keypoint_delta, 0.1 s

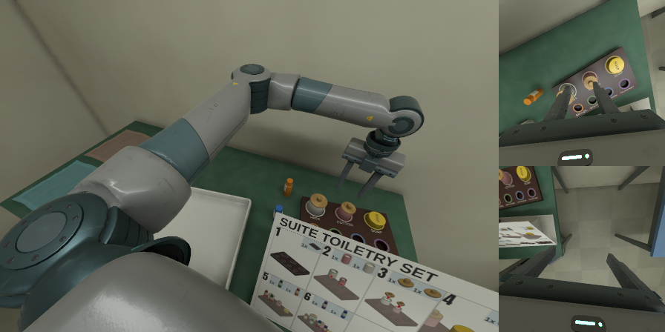R 570 229 -123, 0 100 0, 82 0 -57, 128. L 325 455 338, 1 100 0, 79 0 -61, 55. Base. Head 34 46. Camera 603, 0 72 70, 100 0 0

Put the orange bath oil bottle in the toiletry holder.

R500500500500500500500500500 L440498528487500496507499505 B500500500 E499500
